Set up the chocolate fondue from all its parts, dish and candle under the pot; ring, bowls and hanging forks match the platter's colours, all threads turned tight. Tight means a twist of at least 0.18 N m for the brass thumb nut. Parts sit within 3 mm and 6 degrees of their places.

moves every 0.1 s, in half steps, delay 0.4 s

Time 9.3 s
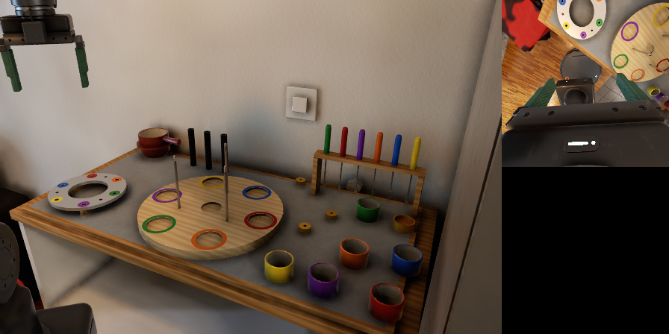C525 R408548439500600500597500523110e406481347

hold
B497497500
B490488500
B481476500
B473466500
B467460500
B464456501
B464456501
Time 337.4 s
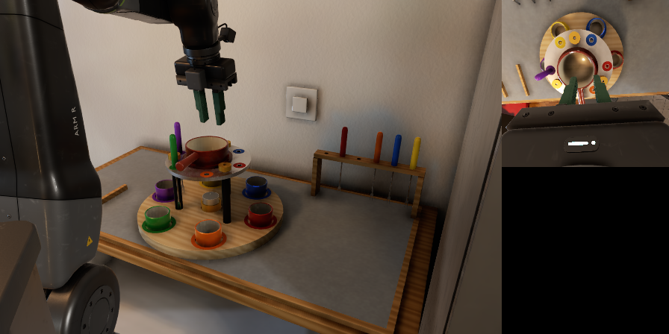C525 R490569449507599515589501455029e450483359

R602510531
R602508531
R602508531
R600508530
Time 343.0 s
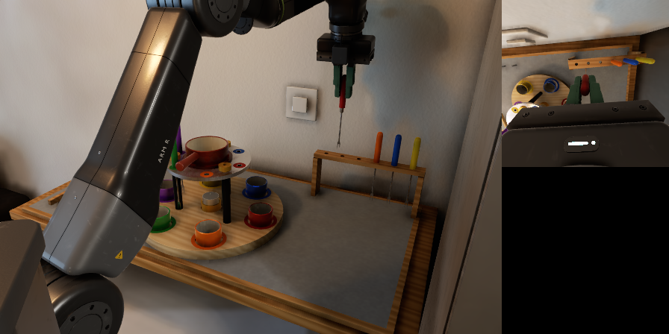C525 R552560467508598516589500455013e482503391

R403486454
R403486454
R403486454
R404484454
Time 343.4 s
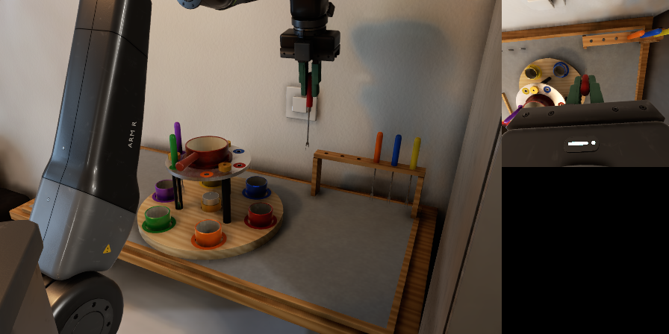C525 R530557457508598516589500455013e467491376

R410488456
R429500466
R453512478
R477520490
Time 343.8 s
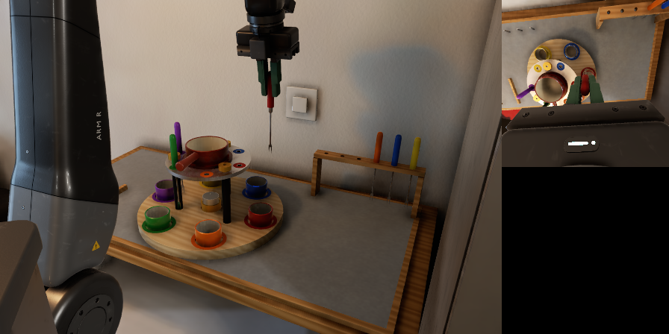C525 R509554447508598516589500454013e455484360

R492522497
R498520501
R499516498
R499508498
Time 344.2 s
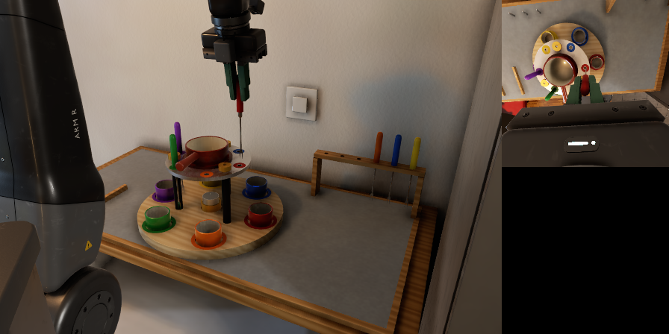C525 R498556442508598515589500454013e450482352

hold
hold
R497514499
R497534499
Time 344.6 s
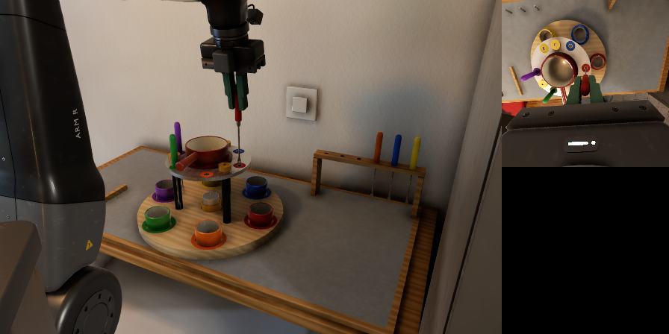C525 R498559442508599515589500455013e450482353

R500560500
R500576500
R499580498
R497574499
R497552499
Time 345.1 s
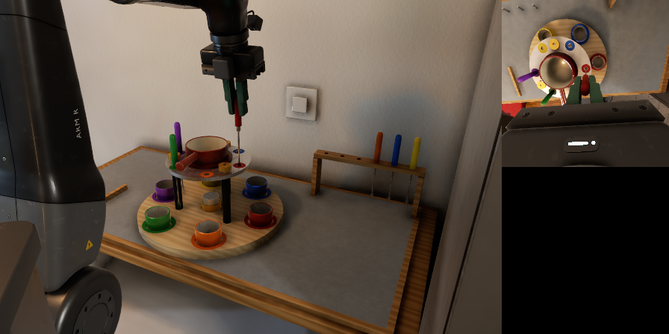C525 R498563442508599515589500455013e451482354

R499528498
R499510498
hold
hold
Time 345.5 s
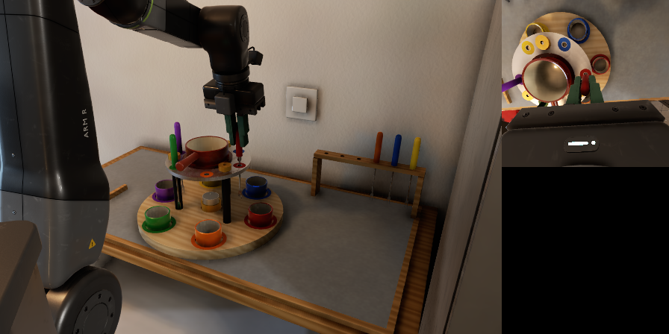C525 R498582442508599515589500454013e453484361

R497500499500500500510
hold
hold
hold
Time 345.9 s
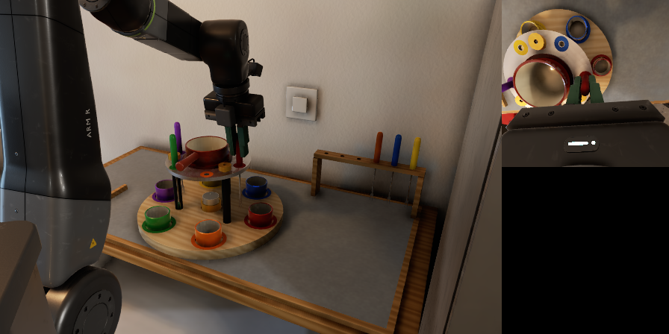C525 R498584442508599515589500454013e453484361

R499500498
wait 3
R499484498500500500506
R499464498
R497440499
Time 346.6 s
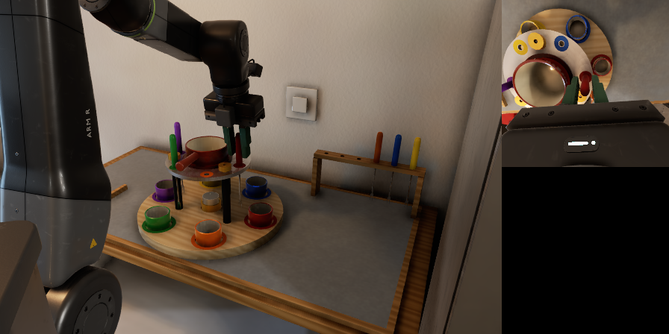C525 R498585442508599515589500454023e453484361

R500424500
R502436499
R507460502500502500500
R531482507502506499500
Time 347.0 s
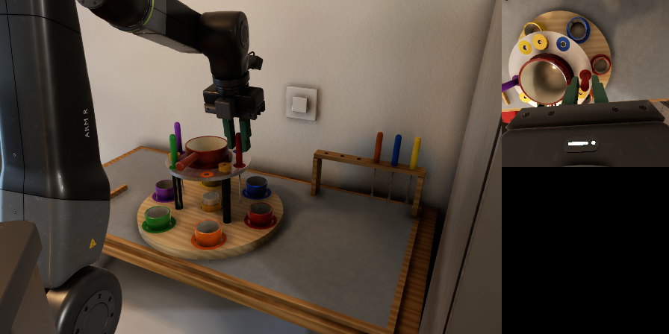C525 R498579442508599515589500454023e453484360

R559496513504512499500
R581502520505516496500
R595506523505518496500
R601508523505518496500
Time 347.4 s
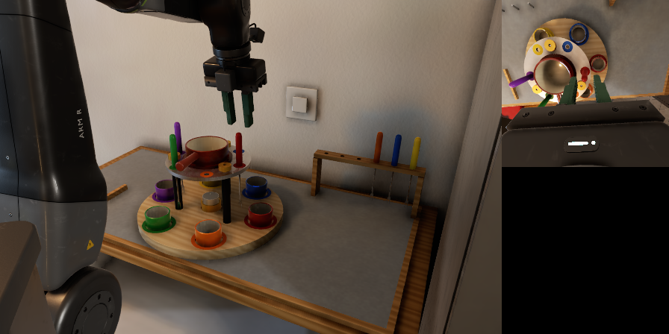C525 R501567443508598516588500453029e452483357

R602508524507518495500
R600506525507520495500
R599508523504520494500
R601510523504520494500
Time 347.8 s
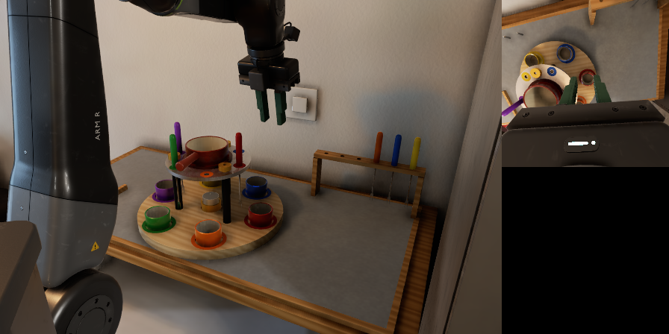C525 R518568447512598518582500443029e458485364

R601508523506520493500
R599508521506520493500
R599510521504518494500
R597510522504518494500
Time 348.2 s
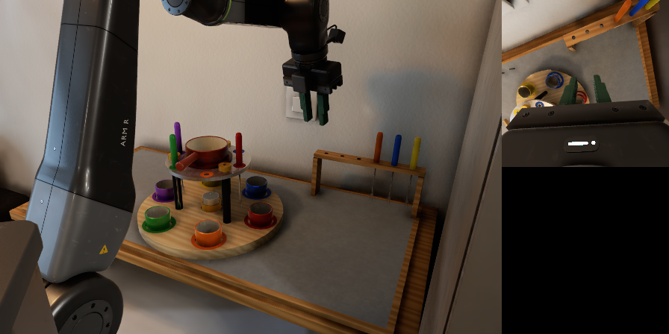C525 R544571454518596519571500430029e472492377

R590510521504518494500
R565506513504512494500
R540504508503508497500
R518500502
